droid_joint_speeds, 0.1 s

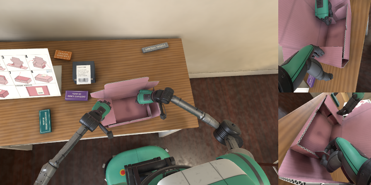R joints 38 30 -54 97 50 -61 -37, 473 -36 37, 23 -14 -96, 19 98 -10, 0, tips 19 38 106, 19 52 107, 7 46 62, -10 43 56, -22 42 51. L joints 42 68 -58 120 57 -54 -1, 423 209 96, 4 20 -98, -65 75 13, 78, tips 15 0 124, 17 -94 124, 4 -93 125, -12 -94 122, -27 -95 107. Torso joints 302. Base. Camera 203 191 1105, 28 -19 -94, -23 -97 13

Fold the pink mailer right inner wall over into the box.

[0.00, 0.00, 0.00, 0.00, 0.00, 0.00, 0.00, 1.00, 0.000, 0.000, 0.000, 0.000, 0.000, 0.000, 0.000, 0.000, 0.000, 0.000, 0.000, 0.000, 0.000, 0.000, 0.000, 0.00, 0.04, 0.05, -0.33, 0.90, 0.32, -1.20, 0.22, 0.000, 0.000, 0.000, 0.000, 0.000, 0.000, 0.000, 0.000, 0.000, 0.000, 0.000, 0.000, 0.000, 0.048, 0.011, 0.000, 0.000, 0.000, 0.00]
